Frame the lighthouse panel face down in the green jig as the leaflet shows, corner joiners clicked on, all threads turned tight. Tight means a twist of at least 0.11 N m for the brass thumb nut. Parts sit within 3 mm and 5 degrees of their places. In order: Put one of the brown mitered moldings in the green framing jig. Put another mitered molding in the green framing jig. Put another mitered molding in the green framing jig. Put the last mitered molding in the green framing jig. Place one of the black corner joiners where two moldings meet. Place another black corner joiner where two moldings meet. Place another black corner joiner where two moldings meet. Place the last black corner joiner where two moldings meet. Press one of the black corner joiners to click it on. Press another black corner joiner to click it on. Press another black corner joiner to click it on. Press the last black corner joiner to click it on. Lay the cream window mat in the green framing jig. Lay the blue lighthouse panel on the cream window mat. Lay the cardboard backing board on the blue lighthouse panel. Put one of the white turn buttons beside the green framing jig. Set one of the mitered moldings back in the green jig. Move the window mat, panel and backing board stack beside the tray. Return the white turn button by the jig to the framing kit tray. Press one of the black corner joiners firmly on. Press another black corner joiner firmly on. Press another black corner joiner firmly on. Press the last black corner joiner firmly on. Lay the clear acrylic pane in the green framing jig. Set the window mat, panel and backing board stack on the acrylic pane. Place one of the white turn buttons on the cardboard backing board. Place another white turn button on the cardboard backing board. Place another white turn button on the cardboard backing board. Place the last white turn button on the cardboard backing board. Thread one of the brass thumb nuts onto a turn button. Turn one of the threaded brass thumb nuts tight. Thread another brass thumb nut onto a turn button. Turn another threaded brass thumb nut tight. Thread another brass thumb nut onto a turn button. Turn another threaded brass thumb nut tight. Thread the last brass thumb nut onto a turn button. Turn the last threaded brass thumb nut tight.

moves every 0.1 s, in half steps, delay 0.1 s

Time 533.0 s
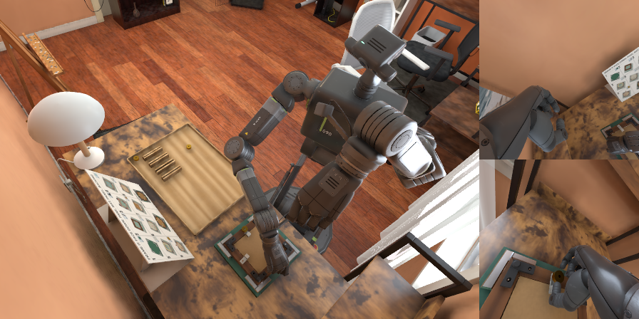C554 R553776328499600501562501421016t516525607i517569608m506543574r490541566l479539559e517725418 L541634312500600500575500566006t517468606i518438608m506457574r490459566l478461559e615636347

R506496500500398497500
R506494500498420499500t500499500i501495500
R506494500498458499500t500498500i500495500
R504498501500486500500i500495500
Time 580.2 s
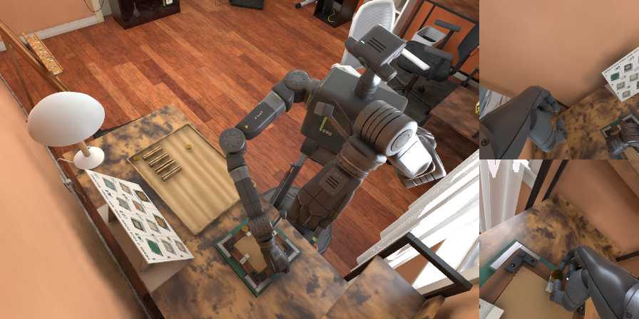C554 R553776328499600500557501418009t517529607i518564608m506543569r490541561l478541555e508707415 L541634312500600500575500566006t517468606i518438608m506457574r490459566l478461559e615636347

R505502504500574500500e503534518
R505502504499578502500
R503502503498590499500
R503502503498602499500e542546486
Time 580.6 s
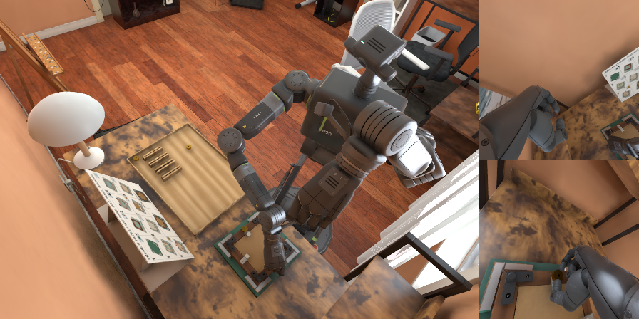C554 R553776328500600501508501400009t517529606i518564608m506543569r490541561l478541555e510714417 L540634312500600500575500566006t517468606i518438608m506457574r490459566l478461559e615636347

R503500503499612502500
R503500503500616503500
R504502501500616500500e587534449
R504502501500604500500t501502499i500497499
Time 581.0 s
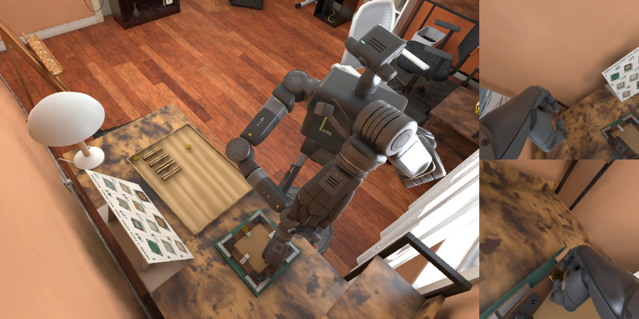C554 R553776329500600501445501416009t517529607i518564608m506543569r490541561l478541555e519721413 L541634312500600500575500566006t517468606i518438608m506457574r490459566l478461559e615636347

R503500500500568503500t501501500i500499500
R503498500500522503500t500499500i500501500
R500498500499472502500t500498500i500501500
R500498500499438502500t500497500i500502500
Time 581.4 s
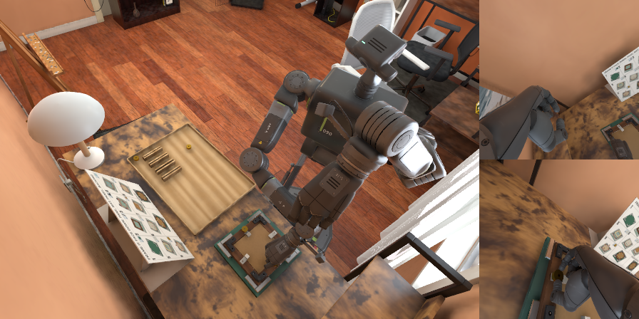C554 R553776329500600500414500449010t516529606i518565608m506543569r490541561l478541555e528724407 L541634312500600500575500566006t517468606i518438608m506457574r490459566l478461559e615636347

R497496500499424502500t500497500i500503500e436480534
R500496500498420499500t500496500i500504500
R500496500498420499500t500498500m500500503r500500502l500500502
R500496500498426499500i499502500m500500504
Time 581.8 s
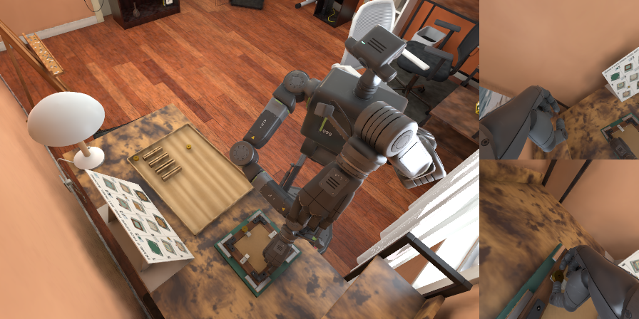C554 R553776328500600501451500413017t516524606i518568608m506543569r490541561l478541555e517720414 L541634312500600500575500566006t517468606i518438608m506457574r490459566l478461559e615636347

R500494500498452499500m500500504r500500502e468478515
Rr500500502l500500501
Rt501500500r500500502l500500501
Rm500500501r500500502
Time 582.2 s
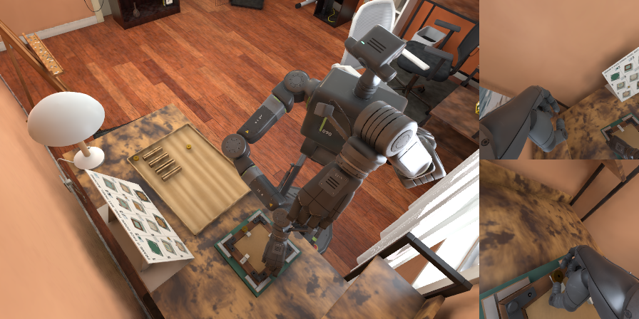C554 R553776328500600500476500403017t517524606i517570608m506543574r490541564l478541558e512717416 L541634312500600500575500566006t517468606i518438608m506457574r490459566l478461559e615636347

hold
R502502501l501499501
R503508503t500501500i500499500l501498502
R504508501t500505500i501495500
Ri501495500
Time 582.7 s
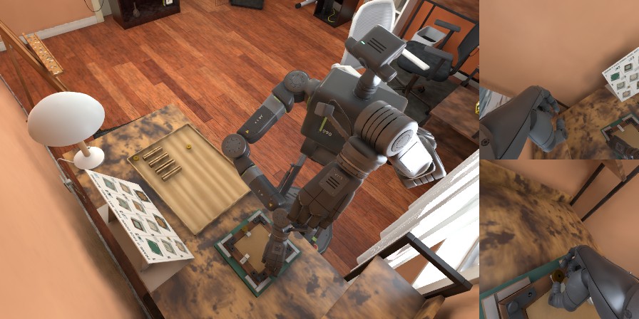C554 R553777328500600500476500403017t517524606i517569608m506543574r490541566l479539559e513718416 L541634312500600500575500566006t517468606i518438608m506457574r490459566l478461559e615636347

R502500501i500495500
Rt500497500i501495500
Rt500498500i500499500
Rt500506497i501493496m500500498r500500499l500501498
Rt501514494i502487492m500500497r500500497l501500497
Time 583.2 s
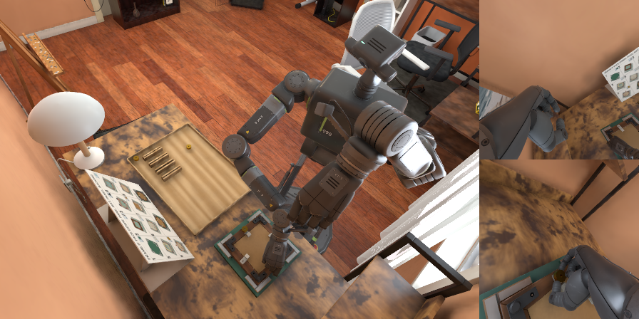C554 R553778328500600500476500403011t517527606i518563608m506543574r490541565l479539559e513718416 L541634312500600500575500566006t517468606i518438608m506457574r490459566l478461559e615636347

Rt502517492i504484490m500500497l501500497
Rm500500497r500500497l501501497
Rt502513495i498486493m500500497r500500497l501501497
Rt504514494i491488493m500500497
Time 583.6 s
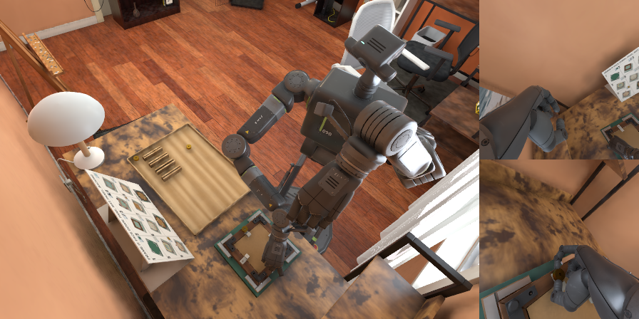C554 R553778328500600500476500403007t516530605i529560606m506543570r490541562l479540556e513718417 L540634312500600500575500566006t517468606i518438608m506457574r490459566l478461559e615636347

Ri494487493m500500497r500500497l500500498
R496500502502518501500t504515492i502482490m500500497l500500498
R496500502502546501500t502516491i504481488m500500497r500501497l500500498
R497500503500568500500m500500497l500501498
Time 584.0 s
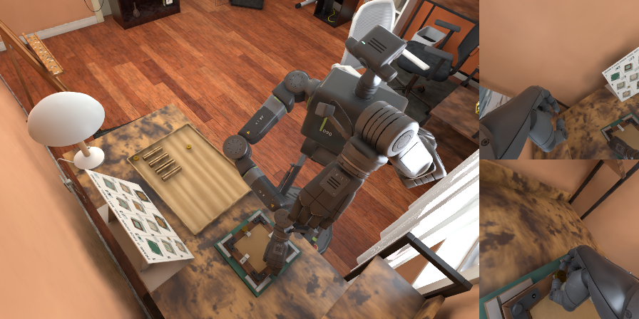C554 R554777328500600500464501407009t520530607i517564609m506543566r490541558l479540553e515719415 L541634312500600500575500566006t517468606i518438608m506457574r490459566l478461559e615636347

R499500504499576502500m500501498e550522470
R499500504499558502500t500517491m500501498r499501499
R500500503502530501500
hold
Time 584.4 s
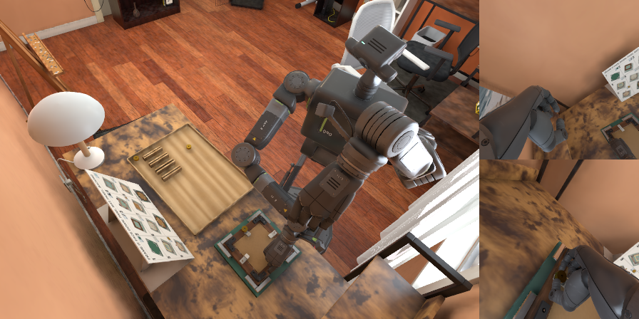C554 R554777328500600500431500427009t519529607i518564608m506544563r490542557l479541551e523723410 L541634312500600500575500566006t517468606i518438608m506457574r490459566l478461559e615636348

hold
hold
Rt501512494i503486493r500501499l500501500
Rt500504498i501496498r500500499l500501500
R499500504t500499500i500501500r500499500l500499500
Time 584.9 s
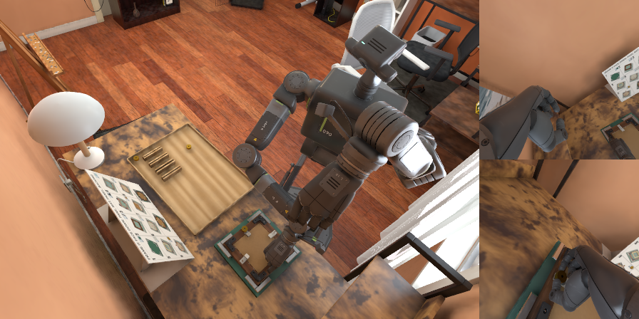C554 R553777328500600500431500428009t519529607i518563608m506544563r490542556l478542551e523723410 L541634312500600500575500566006t517468606i518438608m506457574r490459566l478461559e615636348

Rt499498500i499502500l500499500
Rt499497500i499502500
Rt499497500i499503500r500501500
Rt499495500i499505500m500500502r500500502l501500501
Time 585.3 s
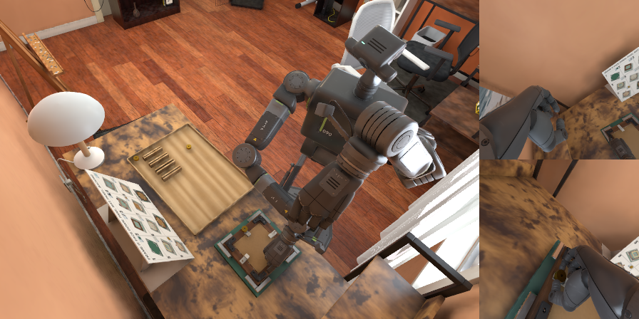C554 R553778329500600501431500428013t518527607i517566608m506544563r490541557l478541551e523723410 L541634312500600500575500566006t517468606i518438608m506457574r490459566l478461559e615636348

Rt499498500m500499506l501500503
Rr500499505l501499503
Ri500500499m500500506l501499506
R502496501m500500506l500499504
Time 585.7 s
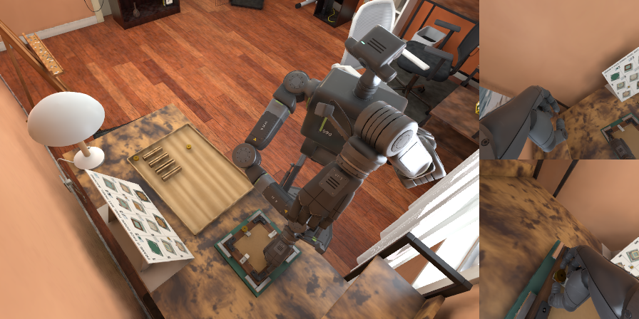C554 R553778329500600501431500428018t517524607i517570608m506543568r490541560l479540554e523723410 L541634312500600500575500566006t517468606i518438608m506457574r490459566l478461559e615636348

R500492500r500500502l500499504
R501490498500494500500r500500502l500500502
R501492498500468500500r500500502
R500494500499442502500r500500502
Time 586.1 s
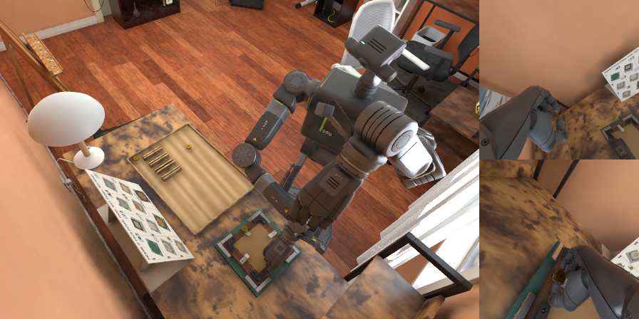C554 R553777328500600501434500425017t517524607i517570608m506543574r490541564l478539559e522722411 L541634312500600500575500566006t517468606i518438608m506457574r490459566l478461559e615636348

R497496500497428500500r500500502e447476531
R500496500498432499500
R500498500498456499500
R502498501
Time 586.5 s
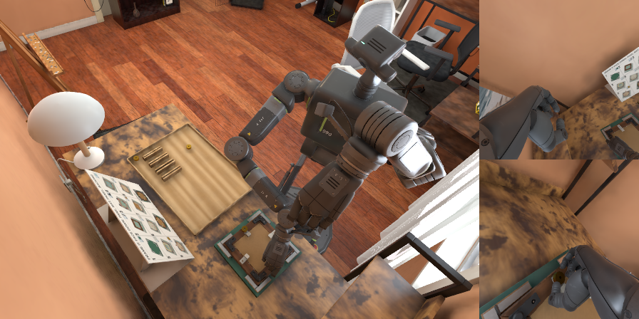C554 R553776328500600500473500404017t517524607i517570608m506543574r490540566l478539559e513718416 L541634312500600500575500566006t517468606i518438608m506457574r490459566l478461559e615636348

hold
R502498501500500500500
hold
hold
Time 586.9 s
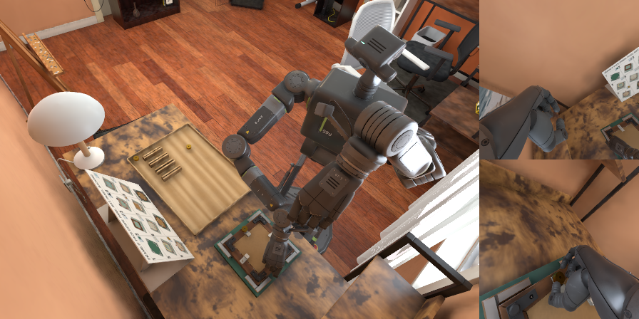C554 R553777328500600500476500403017t517524607i517570608m506543574r490540566l478539559e513718416 L541634312500600500575500566006t517468606i518438608m506457574r490459566l478461559e615636348

R500498503
R498502506
R495506509t500503500i500497500
R496504507t500505500i500495500
R499500504
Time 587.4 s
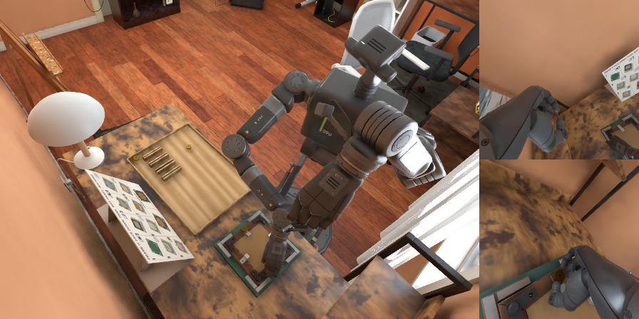C554 R552777328500600500476500403016t517525607i517569608m506543574r490540566l478539559e513718417 L541634312500600500575500566006t517468606i518438608m506457574r490459566l478461559e615636348

Ri501495500
Rt500497500i500499500
Rt500504497i501494497m500500499r500500499l501500499
Rt501512494i502487493m500500497r500500497l501500497
Rt501517493i503484491m500500497
